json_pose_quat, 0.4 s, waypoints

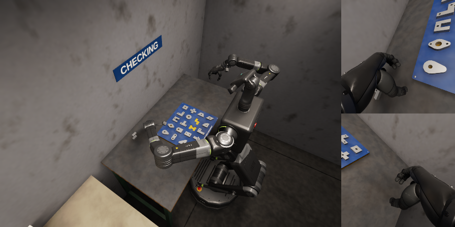R 327 -420 1065, 0 0 -100, 98 17 0, 49, tips 15 15 124, 24 79 125, 6 78 126, -10 41 66, -21 39 60. L 530 211 915, -2 -1 -100, -71 71 1, 62, tips 15 -8 124, 24 -85 125, 6 -85 125, -10 -41 63, -22 -40 57. Base. Camera -47 797 2050, 37 -54 -76, -84 -54 -3
{"right": {"position": [0.327, -0.420, 1.065], "rotation": [0.000, 0.643, 0.766, -0.001], "gripper": 0.049, "thumb": [0.015, 0.015, 0.124], "index": [0.024, 0.079, 0.125], "middle": [0.006, 0.078, 0.126], "ring": [-0.010, 0.041, 0.066], "little": [-0.021, 0.039, 0.060]}, "left": {"position": [0.530, 0.211, 0.915], "rotation": [0.009, 0.382, -0.924, 0.000], "gripper": 0.062, "thumb": [0.015, -0.008, 0.124], "index": [0.024, -0.085, 0.125], "middle": [0.006, -0.085, 0.125], "ring": [-0.010, -0.041, 0.063], "little": [-0.022, -0.040, 0.057]}, "base": [0.000, 0.000, 0.000]}

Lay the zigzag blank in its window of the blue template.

{"right": {"position": [0.326, -0.420, 1.065], "rotation": [0.000, 0.643, 0.766, 0.003], "middle": [0.006, 0.078, 0.125], "little": [-0.021, 0.039, 0.059]}, "left": {"position": [0.609, 0.273, 0.905], "rotation": [0.001, 0.608, -0.794, 0.001], "ring": [-0.010, -0.040, 0.065], "little": [-0.022, -0.040, 0.058]}}
